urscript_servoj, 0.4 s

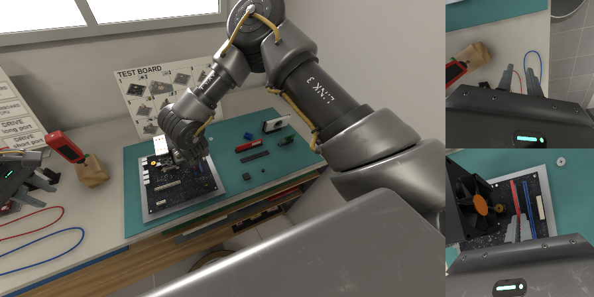R joints 109 -3 -125 114 -61 -22 23, 511 -42 65, 47 1 -88, 2 -100 0, 5. L joints 131 47 -127 126 -70 19 52, 429 331 188, 0 0 -100, -93 37 0, 27. Torso joints 730. Base. Head -20 51. Camera 121 -26 571, 60 -22 -77, -35 -94 0
servoj([1.8981, -0.0506, -2.1758, 1.9838, -1.0587, -0.3816, 0.3945]) # right
rq_move(243) # right
servoj([2.2890, 0.8172, -2.2152, 2.1988, -1.2218, 0.3339, 0.9041]) # left
rq_move(192) # left
set_torso([0.730])
set_base([0.000, 0.000, 0.0000])
set_head([-0.3566, 0.8828])

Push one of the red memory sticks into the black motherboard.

servoj([1.8900, -0.0543, -2.1738, 1.9616, -1.0521, -0.3666, 0.3764]) # right
rq_move(255) # right
servoj([2.2877, 0.8166, -2.2159, 2.1945, -1.2217, 0.3348, 0.9005]) # left
set_base([0.000, 0.000, 0.0001])
set_head([-0.3545, 0.8824])
